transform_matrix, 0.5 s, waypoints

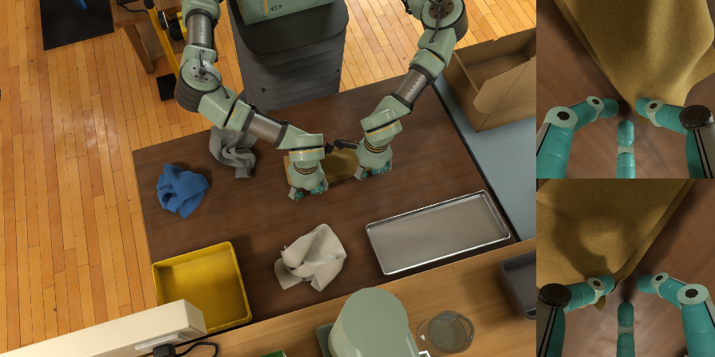R 575 -103 818, 0 0 -100, 100 0 0, 28, tips 0 -22 147, 19 11 146, -19 11 147. L 572 79 820, 0 0 -100, -100 -1 0, 19, tips 0 20 146, 15 -9 145, -14 -8 145. Base. Camera 1037 -252 1953, -42 5 -91, 27 96 -7
right matrix: -0.001 1.000 0.000 0.575 1.000 0.001 -0.001 -0.103 -0.001 0.000 -1.000 0.818; gripper: 0.028; thumb: 0.000 -0.022 0.147; index: 0.019 0.011 0.146; middle: -0.019 0.011 0.147
left matrix: 0.009 -1.000 0.000 0.572 -1.000 -0.009 0.004 0.079 -0.004 0.000 -1.000 0.820; gripper: 0.019; thumb: 0.000 0.020 0.146; index: 0.015 -0.009 0.145; middle: -0.014 -0.008 0.145
base: 0.000 0.000 0.000

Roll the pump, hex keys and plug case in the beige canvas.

right matrix: -0.001 1.000 0.000 0.574 1.000 0.001 -0.001 -0.103 -0.001 0.000 -1.000 0.813
left matrix: 0.008 -1.000 0.001 0.571 -1.000 -0.008 0.004 0.079 -0.004 -0.001 -1.000 0.814; gripper: 0.029; thumb: 0.000 0.023 0.147; index: 0.019 -0.011 0.147; middle: -0.019 -0.011 0.147
